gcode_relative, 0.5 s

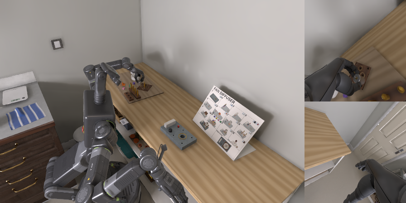R 299 -603 184, 0 0 -100, 70 -72 0, 96, tips 15 -12 123, 21 106 124, 4 106 125, -13 107 122, -28 104 102. L 411 497 109, 0 1 -100, -97 -26 0, 20, tips 15 -29 124, 24 -64 125, 6 -64 125, -10 -42 56, -22 -42 51. Base. Camera 90 -1040 1033, 22 78 -59, 96 -28 -1

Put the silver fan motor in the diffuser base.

T1 G91 G1 X0.3 Y-0.4 Z-0.3
T2 G91 G1 X28.8 Y-136.4 Z3.5 A-0.3 B0.1 C-13.0 S5.5
